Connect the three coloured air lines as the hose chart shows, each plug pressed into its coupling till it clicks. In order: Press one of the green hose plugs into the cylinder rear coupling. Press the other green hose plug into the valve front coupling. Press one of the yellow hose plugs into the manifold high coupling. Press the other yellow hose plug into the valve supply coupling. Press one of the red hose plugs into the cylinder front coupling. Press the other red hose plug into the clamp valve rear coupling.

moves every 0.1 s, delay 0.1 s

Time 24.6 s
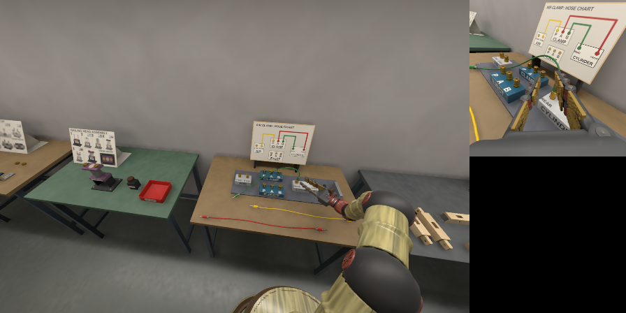C542 R615699407445518582574465557040e609601304

R470479493510477477500
R467484494511477478500
R465488496512476478500
R464493498512476479500
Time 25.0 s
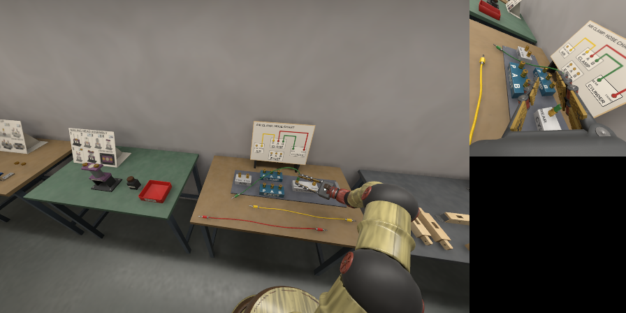C542 R602692405429529564536436568040e603595305

R464497500513476480500
R464499500514476481500
R465501501514476482500
R466502501514475483500
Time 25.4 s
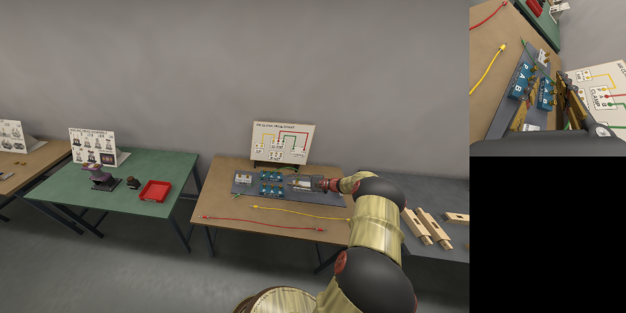C542 R587691405420542544490420559040e596593310

R466502501515475484500
R466502500515475484500
R466503500515475485500
R467502501515475486500
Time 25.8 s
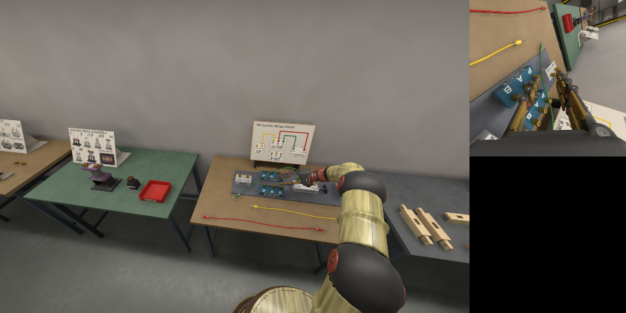C542 R575693406419553526456417533040e589593314

R467503501515475487500
R467502501515474487500
R467502500515474488500
R467502501515473489500
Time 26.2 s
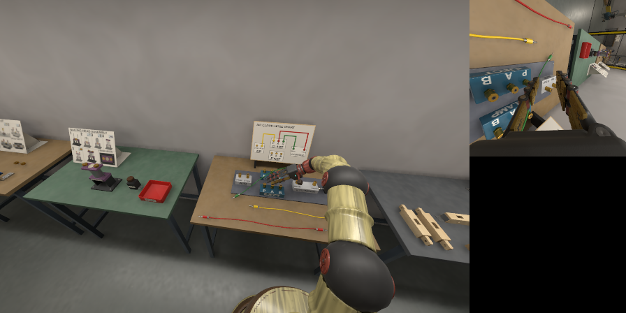C542 R559695407426567507433427487040e577592319

R468503501515473489500
R468504501515473490500
R469503501515473491500
R469506500514472491500
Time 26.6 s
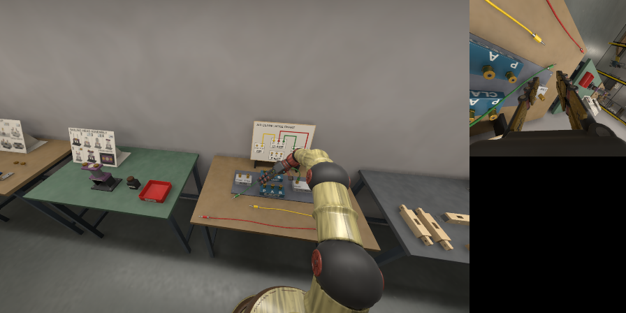C542 R547697408436577496435443450040e569591321

R470507500514472491500
R471510500513472491500
R472511500513472491500
R473513500513471492500
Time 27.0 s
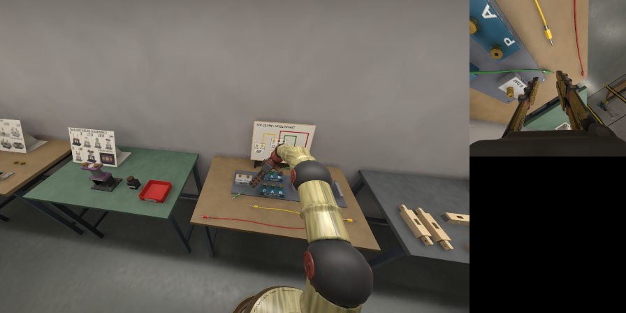C542 R534701409451587489458465416040e557592323

R474513500512471492500
R475515500512471492500
R475516500512470493500
R476517499511471493500
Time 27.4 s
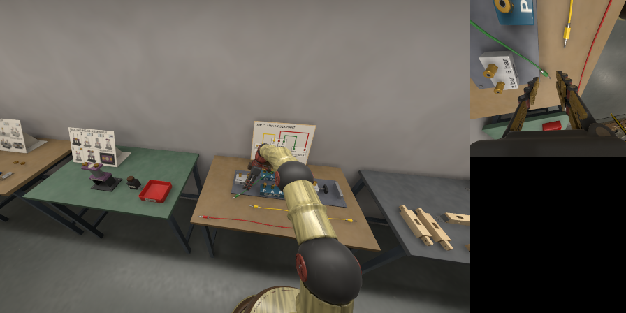C542 R521709410471595487502487401040e543595324

R478518500510472493500
R481516499509475493500
R486512499507480495500
R491507499505487497500
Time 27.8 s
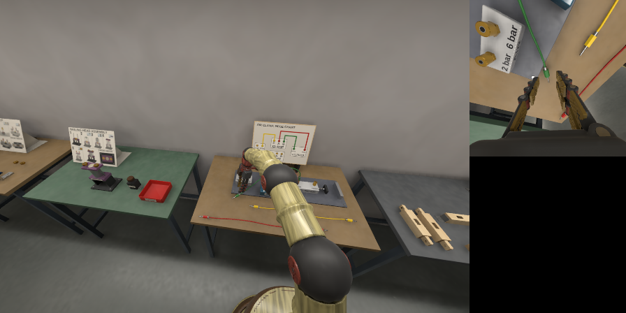C542 R512717410486599492541498409040e535597324

R496504499503492498500
R498501498501496499500
hold
R500498499501499500500
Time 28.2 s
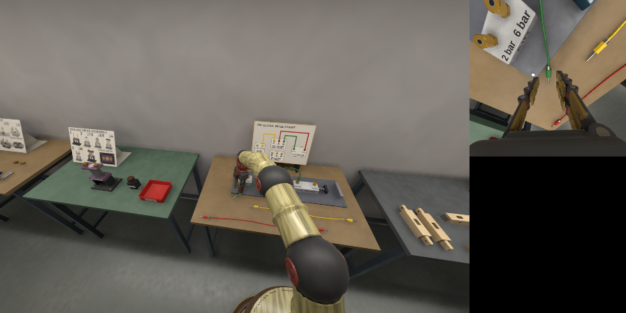C542 R509719410489599493550500414040e533598324

hold
hold
hold
hold
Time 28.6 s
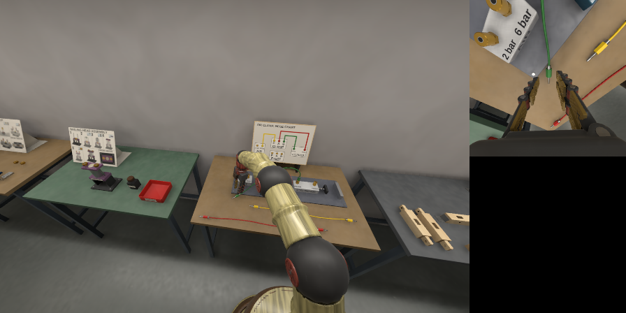C542 R509719410489599494551500414040e533598324

hold
R502498499
hold
R502498498
Re499513502
Re499514502
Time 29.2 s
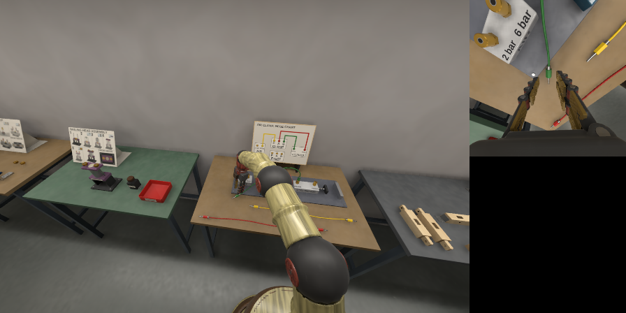C542 R509719410489599494551500414040e533598324

hold
R502503499501501498487
R503511498503502495500
R504516497504502494500
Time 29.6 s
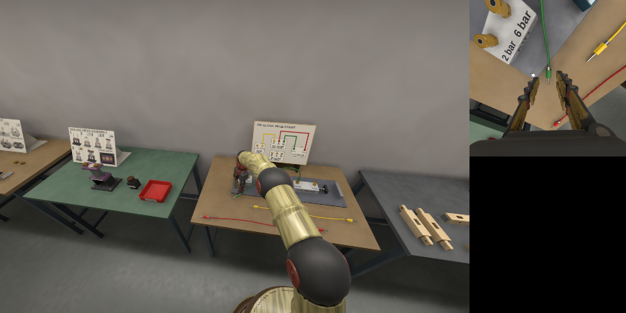C542 R510721410491600495550500413040e532600323

R504515497504502494500
R503513498503502496500
R502512498
R502510497501500499500
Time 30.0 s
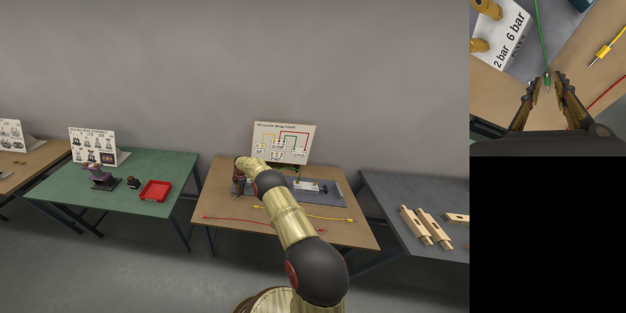C542 R511728410499600499548500412027e530602323

R503508496
R504505493500500500500
R506500490
R506499490
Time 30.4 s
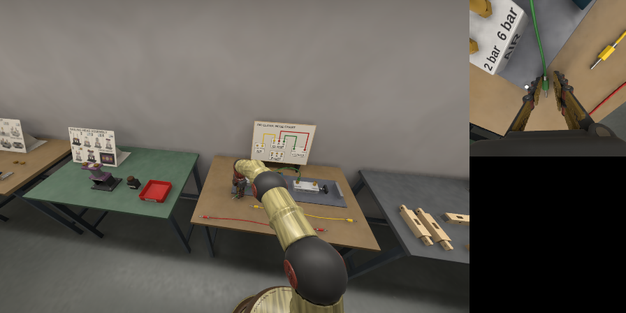C542 R512732408499600500548500412027e531602322

R504500492
R502502496
R501503498
R501504499
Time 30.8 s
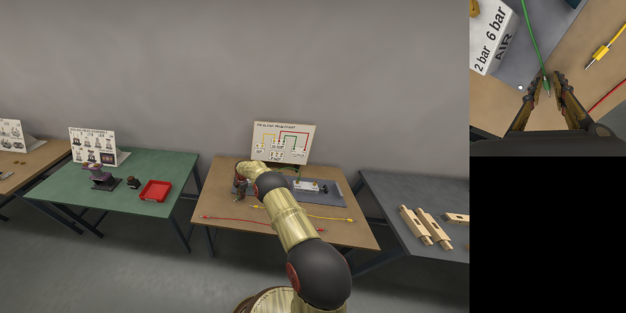C542 R513733406499600500548500412027e531602322

R501503499
hold
R501498499
R501498499
